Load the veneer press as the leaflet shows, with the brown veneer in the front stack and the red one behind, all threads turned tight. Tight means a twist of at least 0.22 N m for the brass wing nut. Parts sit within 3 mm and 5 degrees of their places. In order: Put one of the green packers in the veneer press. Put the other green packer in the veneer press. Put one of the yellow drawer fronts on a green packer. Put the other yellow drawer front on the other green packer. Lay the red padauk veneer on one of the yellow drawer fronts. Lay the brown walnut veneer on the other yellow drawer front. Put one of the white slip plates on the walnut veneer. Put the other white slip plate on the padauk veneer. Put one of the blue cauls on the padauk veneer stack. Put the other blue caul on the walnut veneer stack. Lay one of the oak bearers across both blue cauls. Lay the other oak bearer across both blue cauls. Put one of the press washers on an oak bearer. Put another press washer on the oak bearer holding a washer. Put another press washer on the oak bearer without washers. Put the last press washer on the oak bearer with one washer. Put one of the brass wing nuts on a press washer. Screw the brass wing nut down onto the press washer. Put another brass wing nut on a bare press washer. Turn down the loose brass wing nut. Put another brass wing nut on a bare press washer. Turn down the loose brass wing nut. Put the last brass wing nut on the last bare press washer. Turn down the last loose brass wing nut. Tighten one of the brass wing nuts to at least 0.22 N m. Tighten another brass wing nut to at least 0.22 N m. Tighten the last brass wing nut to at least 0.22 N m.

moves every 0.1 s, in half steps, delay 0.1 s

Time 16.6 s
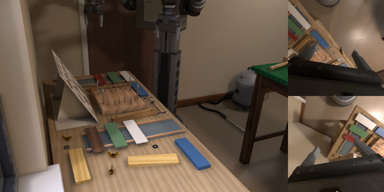C525 R416584711500600500589500454110e405504771 L534586635500600500589500454110e584507671

hold
R500504500 L500504500
R500516500e500516500 L500516500e500518500
R500532500e500534500 L500534500e500534500
R500548500e498546501 L500548500e502546499
R500552500e497548499 L500552500e502548496
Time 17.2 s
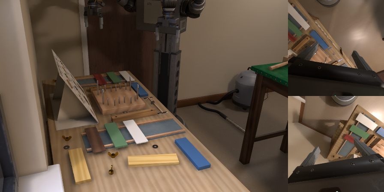C525 R416590711500600500589500454110e405510771 L533593635500600500589500454110e584513670

R500550500e497548499 L500550500e501546497
R500544500e499544498 L501544502e500544500
R500540500e500542500 L501540502e500540500
R501540502e500540500 L501538502e500540500
R501540502e501540502 L500538500e500540500
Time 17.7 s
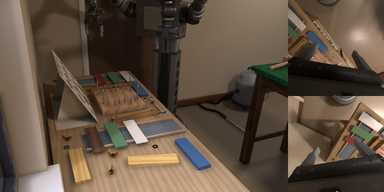C525 R416603711500600500589500454110e404521771 L534606635500600500589500454110e584525670

R500530500e504536502 L500530500e498536504
R500516500e504522502 L500516500e499522506
hold
hold
hold
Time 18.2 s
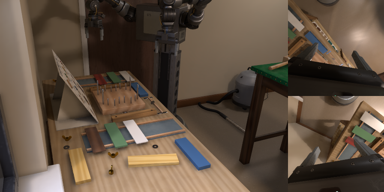C525 R416606711500600500589500454110e405526771 L534609635500600500589500454110e584530671

hold
R498506501500490500500 L511508503500508500464
R497512502500476500500 L523512507500520500500
R496520505500458500500 L538518512500532500500
R497526507500440500500 L547522515500542500500
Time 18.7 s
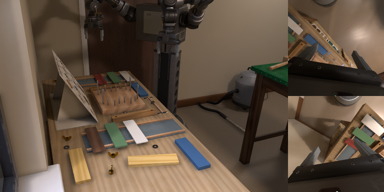C525 R416609711500600500595500470110e404527771 L538611636500600500582500442094e589530670

R495532508500430500500 L555528517500548500500
R492536510500426500500e493506504 L564532519500554500500
R492538510500424500500e495506503 L569534521500560500500
R494536509500422500500e492512503 L570534522500562500500e567506510
R494536509500424500500e482526502 L571536524500562500500e570518506
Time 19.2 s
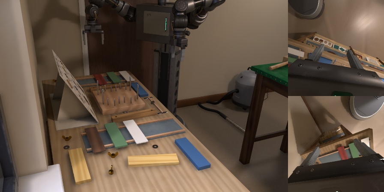C525 R414618713500600500593500536110e402530772 L554619641500600500544500410074e606532671

R492536510500424500500 L570536522502560499500e572532502
R492538510500422500500e480526503 L566534520502558499500
R494536509500426500500e479532504 L561530519500552500500
R494532509500434500500 L553526517500546500500
R493526507498442501500 L544522515500540500500
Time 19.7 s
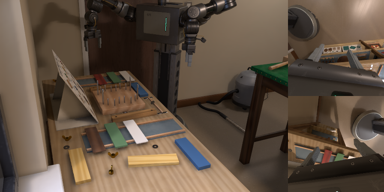C525 R412628716500600501551499586110e397537772 L571628646500600500495500400074e623539673

R496518505498458501500 L532514511500530500500
R498512504500474500500 L524512509500520500500
R498506501500488500500 L512506504
R498502501500496500500
L500500500
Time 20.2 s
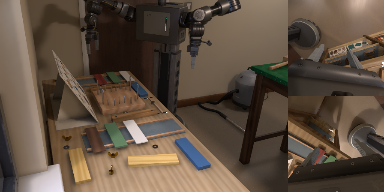C525 R411630716500600500530500595110e397538772 L577631648499600500479500402074e629541675

hold
R500500500
B500500507
L500500500500502500500 B500500518
B500500532
R503498498 L504500500500500500500 B500500544
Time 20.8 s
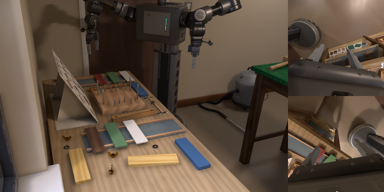C525 R414631712500600500527500596110e398538765 L581630650500600500481500402074e634541679

R505498497 L506500501 B500500555
B500500562
L503500501 B500500570
B500500574
R500500500 B500500578
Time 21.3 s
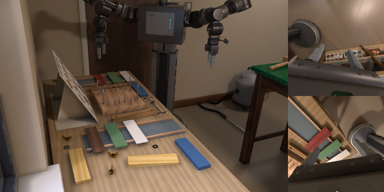C525 R436630686500600500505500600110e410538733 L614631663500600500504500400074e660541705

L501500502 B500500578
B500500575
B500500571
B500500564
B500500553
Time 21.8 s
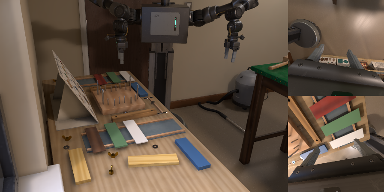C525 R471630662500600500477500597110e432538701 L648631689500600500531500405074e680541741

L497498499 B500500543
B500500532
R497500502 L496500498 B500500519
hold
R496500500 L496498498 B504500501
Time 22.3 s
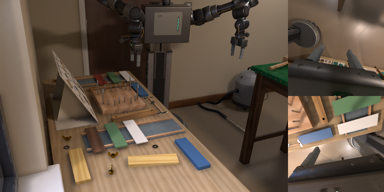C525 R488630655500600500465500594110e442538690 L660631703500600500543500410074e685541756

B510500499
B516500500
B522500500
B528500500
B534500500
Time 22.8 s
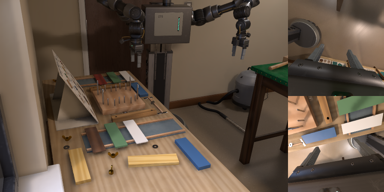C525 R489630648500600500465500594110e444538681 L662630695500600500543500410074e687541746

B540500500
B545500500
B550500500
B555500500
B559500500
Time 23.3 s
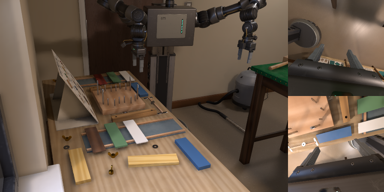C525 R494630625500600500465500594110e448538656 L666630672500600500543500410074e691541722

L501502497 B562500501
B566500501
B569500501
B571500500
B572500500
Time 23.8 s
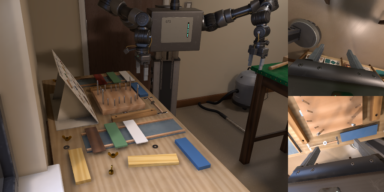C525 R500630590500600500465500594110e455538621 L672631638500600500543500410074e698541687

R498500501 B574500501
B575500501
B575500501
B574500500
B575500500
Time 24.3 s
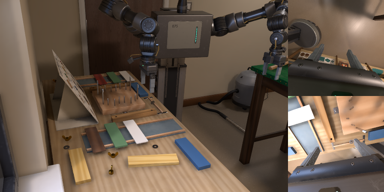C525 R508631551500600500465500594110e462538582 L680631599500600500543500410074e705541648

B573500501
B570500501
B568500501
B565500500
B563500500
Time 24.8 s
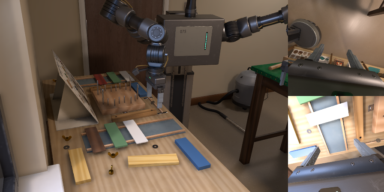C525 R515631514500600500465500594110e470538545 L687631562500600500544500410074e712541612

B559500500
B554500501
B549500501
B544500500
B539500500
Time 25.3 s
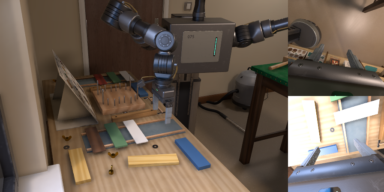C525 R521631485500600500464500593110e475538517 L693631533500600500544500410074e717541584

B534500500
B528500500
B522500500
B516500500
B510500500
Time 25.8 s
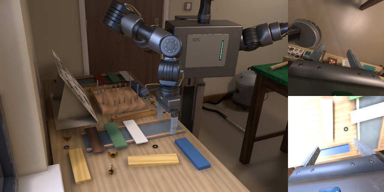C525 R524631469500600500464500593110e478538504 L696631518500600500544500410074e720541571

B504500499
B500500492
B499500478
B500500463
R494502499 L495498496 B500500449
